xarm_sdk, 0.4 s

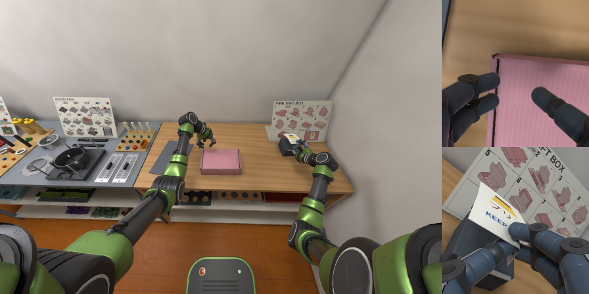R 720 -465 178, 96 -16 -21, 4 -69 73, 0, tips 0 -5 143, 12 2 144, -12 2 145. L 736 89 143, 17 0 -98, -1 -100 0, 30, tips 0 24 145, 12 -23 146, -12 -23 147. Base. Head 0 48. Camera 114 -2 821, 67 0 -75, 0 -100 0
right.set_servo_cartesian([719.9, -464.8, 178.5, 106.3, -40.9, 69.7])
right.set_gripper_position(0)
right.move_thumb(0.0, -5.0, 142.9)
right.move_index(11.5, 2.3, 144.2)
right.move_middle(-11.5, 2.2, 144.7)
left.set_servo_cartesian([736.2, 89.0, 143.3, 179.9, -10.0, -0.4])
left.set_gripper_position(203)
left.move_thumb(0.0, 24.3, 145.2)
left.move_index(11.5, -22.9, 146.3)
left.move_middle(-11.5, -22.8, 147.0)
base.move(0.0, 0.0, 0.0)
head.move(0.0, 48.0)

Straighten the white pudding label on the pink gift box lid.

right.set_servo_cartesian([698.6, -349.1, 181.5, 105.3, -42.8, 69.5])
right.move_thumb(0.0, 8.7, 135.6)
right.move_index(11.5, -9.3, 138.1)
right.move_middle(-11.5, -9.1, 138.9)
left.set_servo_cartesian([736.0, 89.6, 143.3, 179.8, -9.9, -0.4])
left.set_gripper_position(207)
left.move_thumb(0.0, 24.9, 145.2)
left.move_index(11.5, -23.5, 146.4)
left.move_middle(-11.5, -22.9, 147.1)
head.move(0.2, 48.0)
